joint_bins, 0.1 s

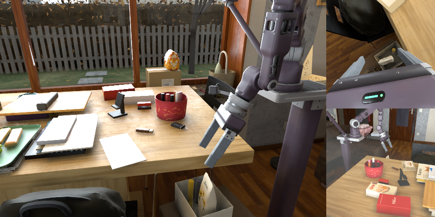R joints -44 52 -3 133 37 -30 22, 451 141 843, 48 -2 -88, -24 -97 -10, 110. Camera 697 666 1211, -19 -91 -37, -98 21 -1

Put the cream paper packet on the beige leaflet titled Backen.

123 141 129 123 131 122 128 255
